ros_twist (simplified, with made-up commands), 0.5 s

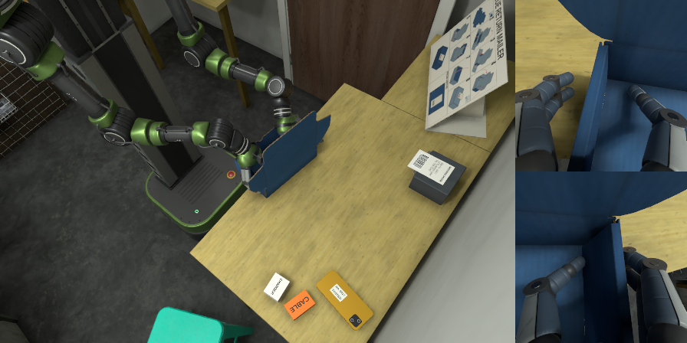R 590 -14 847, 57 -32 -75, -15 -94 29, 29, tips 0 -31 144, 12 17 146, -12 13 146. L 629 206 842, 76 4 -65, -3 -99 -10, 75, tips 0 47 145, 12 -45 147, -12 -46 147. Base. Camera 1059 -353 1913, -42 30 -86, 75 64 -14

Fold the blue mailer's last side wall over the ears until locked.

right_twist: {linear: {x: 0.000, y: -0.006, z: 0.001}, angular: {x: 0.19, y: -0.03, z: -0.01}}
right_gripper: {position: 0.000}
right_thumb: {thumb_x: 0.000, thumb_y: 0.029, thumb_z: -0.011}
right_index: {index_x: 0.000, index_y: -0.035, index_z: -0.016}
right_middle: {middle_x: 0.000, middle_y: -0.034, middle_z: -0.015}
left_twist: {linear: {x: 0.000, y: -0.001, z: 0.000}, angular: {x: 0.00, y: 0.00, z: 0.00}}
left_gripper: {position: 0.072}
left_thumb: {thumb_x: 0.000, thumb_y: 0.000, thumb_z: 0.000}
left_index: {index_x: 0.000, index_y: 0.000, index_z: 0.000}
left_middle: {middle_x: 0.000, middle_y: 0.000, middle_z: 0.000}
cmd_vel: {linear: {x: 0.000, y: 0.000}, angular: {z: -0.002}}
